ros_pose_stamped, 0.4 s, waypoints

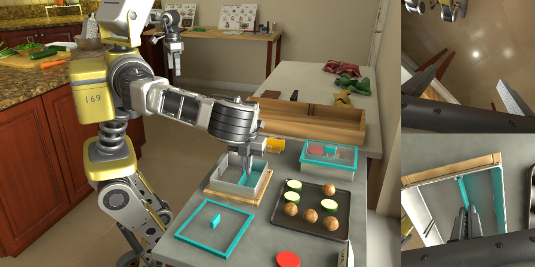R 360 -249 44, 0 0 -100, 74 -67 0, 3. L 274 296 250, 0 0 -100, 0 100 0, 110. Base. Camera -46 -1061 637, 27 85 -45, 95 -32 -4
right_pose: {position: {x: 0.3599, y: -0.2488, z: 0.0436}, orientation: {x: 0.914, y: 0.405, z: -0.001, w: 0.001}}
right_gripper: {position: 0.0030}
left_pose: {position: {x: 0.2738, y: 0.2959, z: 0.2499}, orientation: {x: 0.000, y: 1.000, z: 0.000, w: 0.000}}
left_gripper: {position: 0.1100}
base: {forward: 0.0000, left: 0.0000, turn_left: 0.000}

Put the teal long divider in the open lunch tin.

right_pose: {position: {x: 0.3600, y: -0.2487, z: 0.0416}, orientation: {x: 0.914, y: 0.405, z: -0.001, w: 0.001}}
right_gripper: {position: 0.0159}
left_pose: {position: {x: 0.2747, y: 0.2956, z: 0.2502}, orientation: {x: 0.000, y: 1.000, z: 0.000, w: 0.000}}
base: {forward: 0.0005, left: -0.0001, turn_left: 0.000}
